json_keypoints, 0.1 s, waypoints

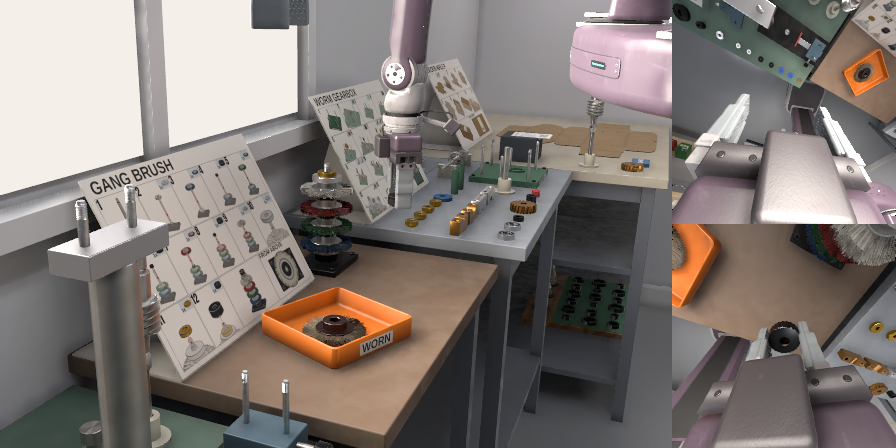R 374 -349 160, 0 0 -100, 29 -96 0, 41. L 467 318 489, 0 0 -100, 0 -100 0, 94. Base. Camera 357 935 497, 10 -95 -29, -99 -11 1
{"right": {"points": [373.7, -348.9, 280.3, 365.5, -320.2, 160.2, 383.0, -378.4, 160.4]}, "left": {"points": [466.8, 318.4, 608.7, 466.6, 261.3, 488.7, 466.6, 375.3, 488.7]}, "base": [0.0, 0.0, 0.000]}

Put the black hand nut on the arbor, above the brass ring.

{"right": {"points": [423.1, -375.5, 325.0, 407.6, -355.7, 205.0, 439.5, -395.2, 205.0]}, "left": {"points": [466.6, 318.5, 608.7, 466.5, 261.4, 488.8, 466.5, 375.4, 488.7]}, "base": [0.3, 0.3, 0.000]}
